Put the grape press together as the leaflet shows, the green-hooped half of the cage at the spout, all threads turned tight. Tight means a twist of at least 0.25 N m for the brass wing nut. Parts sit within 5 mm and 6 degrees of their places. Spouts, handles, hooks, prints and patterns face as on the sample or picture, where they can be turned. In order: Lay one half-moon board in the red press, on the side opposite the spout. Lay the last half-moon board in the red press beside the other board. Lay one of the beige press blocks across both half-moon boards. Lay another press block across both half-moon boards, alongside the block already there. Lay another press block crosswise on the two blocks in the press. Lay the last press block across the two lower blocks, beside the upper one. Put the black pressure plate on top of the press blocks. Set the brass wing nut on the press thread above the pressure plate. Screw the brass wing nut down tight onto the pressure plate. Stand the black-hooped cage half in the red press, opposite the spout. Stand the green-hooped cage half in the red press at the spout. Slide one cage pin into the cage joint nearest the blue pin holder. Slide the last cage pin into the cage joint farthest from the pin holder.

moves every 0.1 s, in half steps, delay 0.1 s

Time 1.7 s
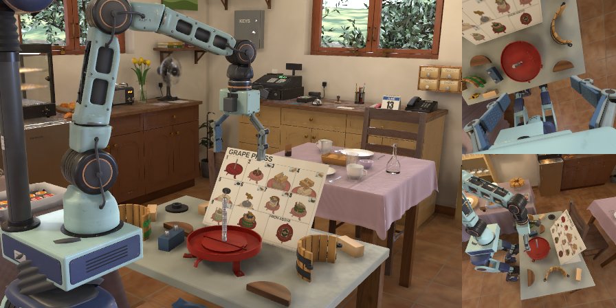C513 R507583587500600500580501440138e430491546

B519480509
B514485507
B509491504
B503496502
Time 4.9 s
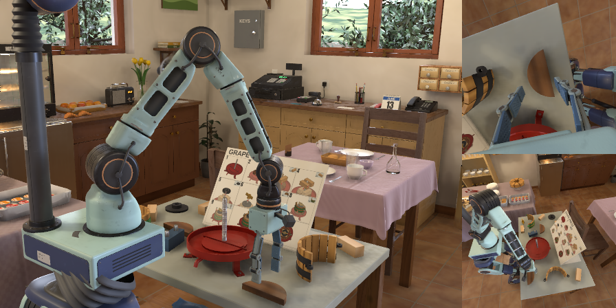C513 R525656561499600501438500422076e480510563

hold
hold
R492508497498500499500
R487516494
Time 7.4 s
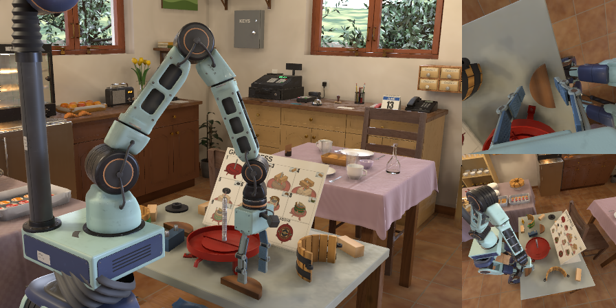C513 R516656561500600500435500424076e477507564

R500508500500502500500
R502518501501502498500
R502526501
R500528500
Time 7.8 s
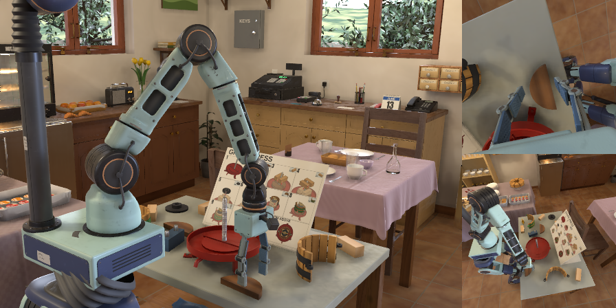C513 R516658561500600500435500424076e478508564

R500524500
R499518502
R500510500
R500508500
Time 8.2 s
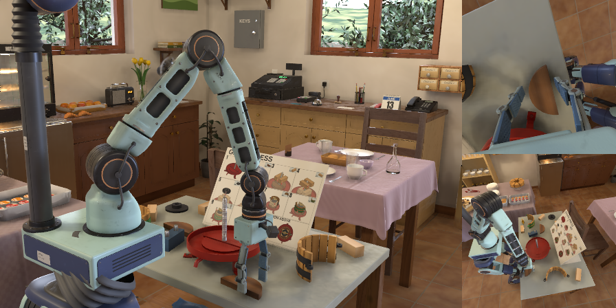C513 R516663562500600500435500424076e483512564

hold
hold
hold
R500500500500500500469
hold
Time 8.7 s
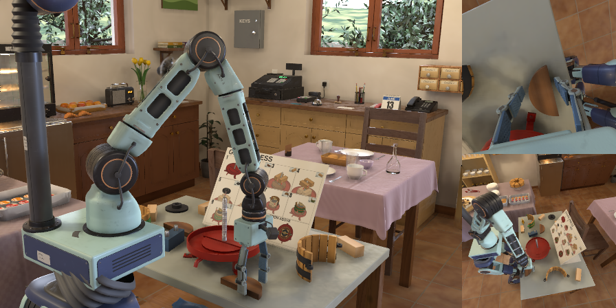C513 R516664562500600500435500424076e483512564

hold
hold
hold
hold
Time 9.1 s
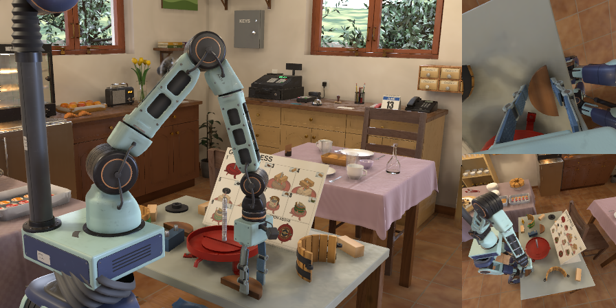C513 R516664562500600500435500424058e483512564

R500494500
R500482500
R498462503
R496440507
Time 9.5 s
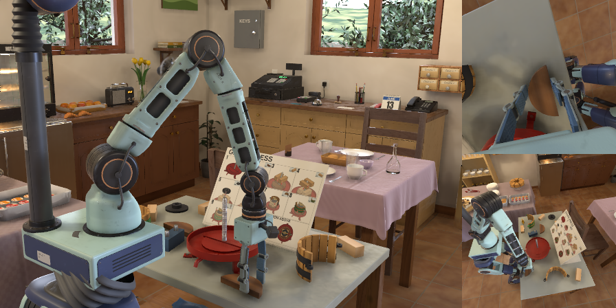C513 R516662562500600500435500424057e482511564

R497424517
R497420531
R506428551
R518444565499498502500
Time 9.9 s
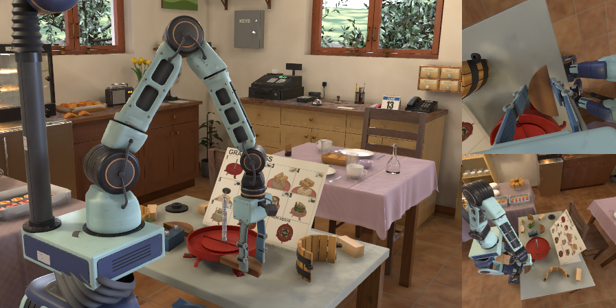C513 R515649564501600500435501424057e468503564

R530460577499496502500
R541472585500496500500
R542482592501496498500
R534490597503496499500
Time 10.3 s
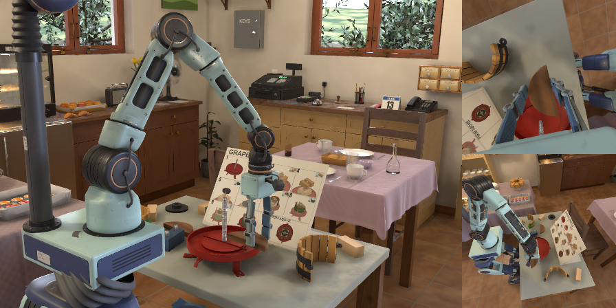C513 R521637581500600499436500423057e463502570

R515494594503494499500
R493498590
R469502587501496498500
R446510579500496500500
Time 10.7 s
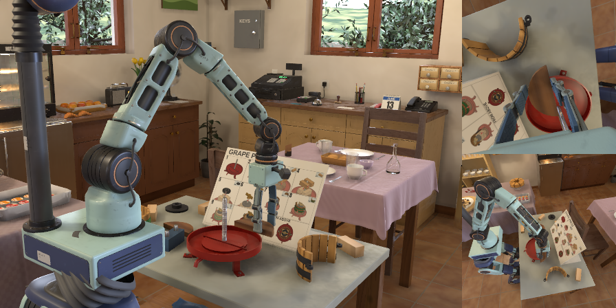C513 R524636602500600500439500421057e464507579

R434518568500496500500
R435526551
R451528533
R472526515
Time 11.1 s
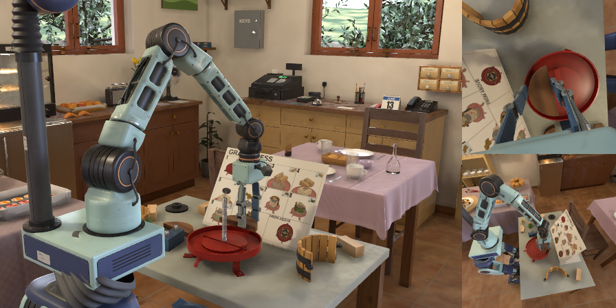C513 R512639617501600500441500419057e458508585

R487518506
R496508502
hold
hold
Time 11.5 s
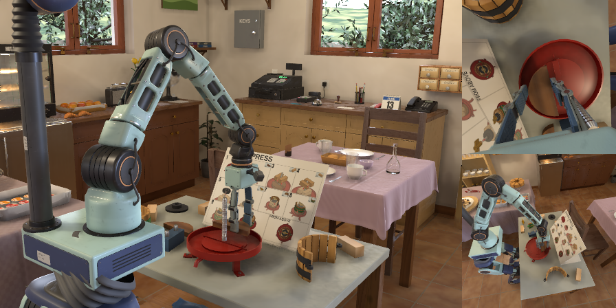C513 R508644619500600500441500419057e457509587

R499508494502500501500
R495518490
R492524486
R491522488
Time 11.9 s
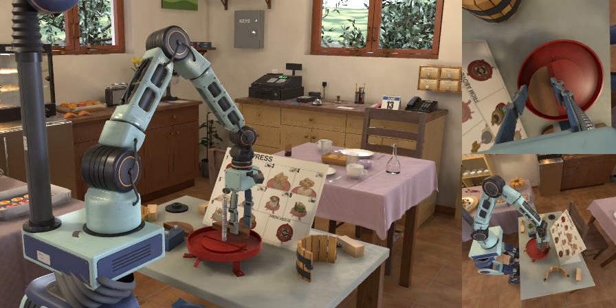C513 R507645618500600501441500419057e458509587

R492516490
R495510492
R498506496
R498506496
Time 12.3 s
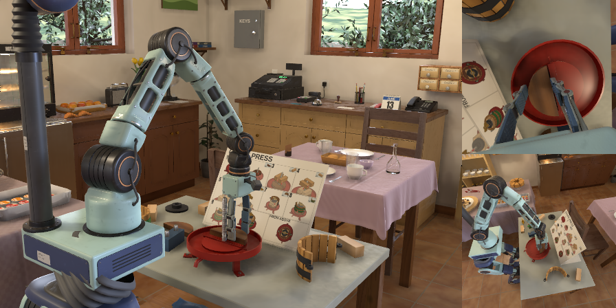C513 R506649615500600501441500420057e459510587

hold
hold
hold
R500502500500500500510
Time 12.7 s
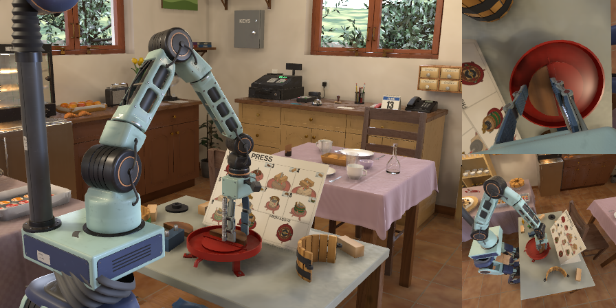C513 R505650615500600501441500420057e459510588

R500502500500500500507
hold
hold
R500492500
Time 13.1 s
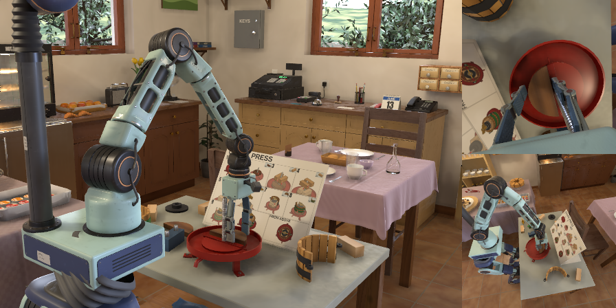C513 R505650615500600500441500419064e460510588

R500480500
R508466505
R523458512
R532458525
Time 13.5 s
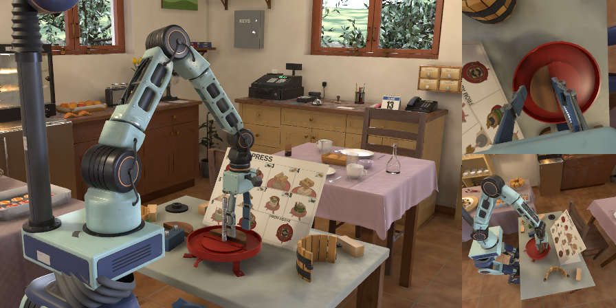C513 R507645616500600501441500419064e458509586

R530466540
R513478555
R484488568
R452496576501502498500
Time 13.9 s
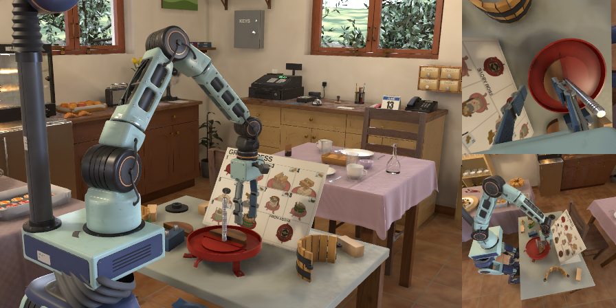C513 R511638625500600500441500420064e458509587

R431506577501506498500
R419512574500508500500
R413514568502506501500
R410518562502506501500
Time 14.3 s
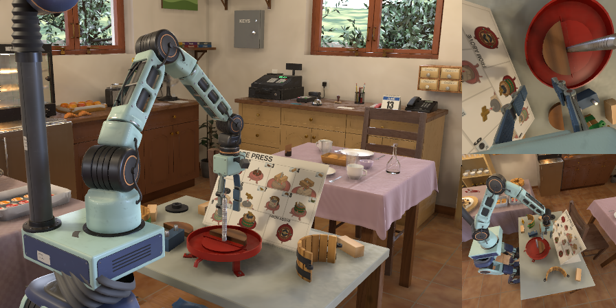C513 R495640642500600500437500422064e450512594

R407522558500508500500
R407526558500506500500
R411530556502504501500
R415536553502504501500
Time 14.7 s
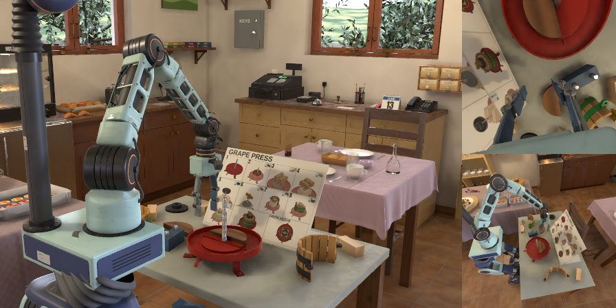C513 R475645654500600500434500425064e440515600

R425544545
R444546533
R468538518
R488524509
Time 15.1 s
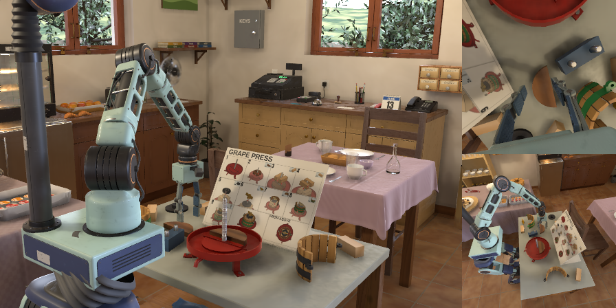C513 R461654663500600500433500426064e432521607

hold
hold
hold
hold
